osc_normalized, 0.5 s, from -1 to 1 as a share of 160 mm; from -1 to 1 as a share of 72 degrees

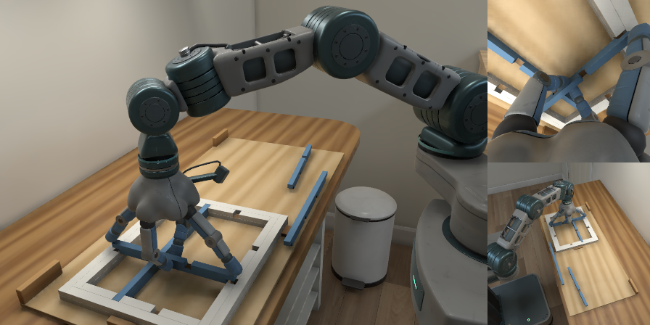R 558 140 43, 0 2 -100, 8 100 2, 5, tips 0 -12 156, 118 0 143, 0 12 157, -121 0 141. Camera 245 628 481, 31 -85 -43, -95 -32 -3

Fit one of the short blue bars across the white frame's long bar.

[-0.006, -0.005, -0.058, 0.000, 0.000, 0.000, 1.00, 0.000, 0.000, 0.000, -0.006, 0.000, 0.004, 0.000, 0.000, 0.000, 0.000, 0.000, 0.000]
